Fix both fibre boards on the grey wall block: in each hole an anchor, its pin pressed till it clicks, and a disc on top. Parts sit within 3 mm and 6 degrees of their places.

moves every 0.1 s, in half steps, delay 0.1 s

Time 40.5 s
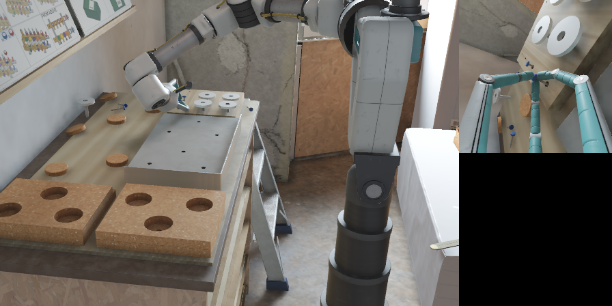C525 R462658677518540590491592461007t500490700i508505699m492504699e515574641

Rt500498500i502501500m498501500
Rt500495500i505502500m495503500
Rt500492500i508504500m492504500
Rt500493500m493504500
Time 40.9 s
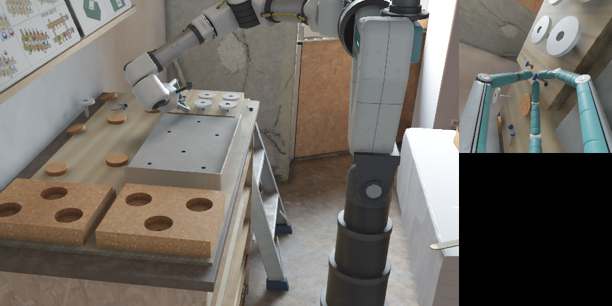C525 R462658677518540590491592461013t500486700i511507699m489506699e515574641

hold
hold
hold
hold
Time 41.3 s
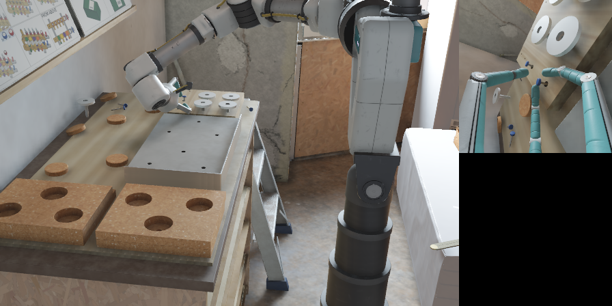C525 R462658677518540590491592461028t500480700i517510699m483510699e515574641

hold
R496478479495498495500
R492460453488494489500t500497500i503502501m497502501
R483444418479488483500t500491500i508504501m492504501
R479440393472484477500t500487500i512507500m488507500
